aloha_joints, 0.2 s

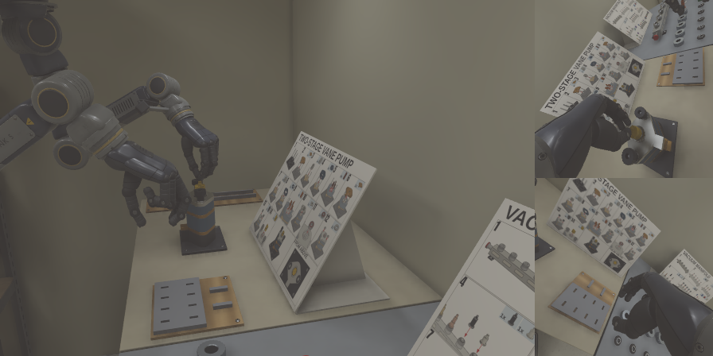R joints 24 -12 -2 134 13 -87 -19, 347 -253 1051, 0 0 -100, 100 0 0, 36, tips 15 21 124, 23 72 125, 6 73 125, -10 40 66, -21 39 60. L joints 38 16 -50 108 31 -84 -24, 442 89 1030, 0 -1 -100, -70 71 -1, 1, tips 15 -41 122, 23 -58 125, 6 -56 124, -10 -40 65, -21 -39 59. Torso joints 751. Base. Camera 379 -959 1308, 21 94 -27, 97 -22 -2
[0.655, 0.286, -0.873, 1.880, 0.535, -1.460, -0.423, 0.01, 0.015, -0.041, 0.122, 0.023, -0.058, 0.125, 0.006, -0.056, 0.124, -0.010, -0.040, 0.065, -0.021, -0.039, 0.059, 0.419, -0.210, -0.044, 2.338, 0.220, -1.517, -0.326, 0.38, 0.015, 0.021, 0.124, 0.023, 0.072, 0.125, 0.006, 0.073, 0.125, -0.010, 0.040, 0.066, -0.021, 0.039, 0.060, 0.751, 0.000, 0.000, 0.000]

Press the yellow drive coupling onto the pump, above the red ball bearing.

[0.654, 0.286, -0.873, 1.881, 0.535, -1.461, -0.423, 0.00, 0.015, -0.036, 0.124, 0.024, -0.058, 0.126, 0.006, -0.058, 0.126, -0.010, -0.040, 0.066, -0.021, -0.039, 0.060, 0.420, -0.210, -0.043, 2.339, 0.220, -1.517, -0.326, 0.38, 0.015, 0.021, 0.124, 0.024, 0.072, 0.125, 0.006, 0.072, 0.125, -0.010, 0.040, 0.066, -0.021, 0.039, 0.060, 0.751, 0.000, 0.000, 0.000]
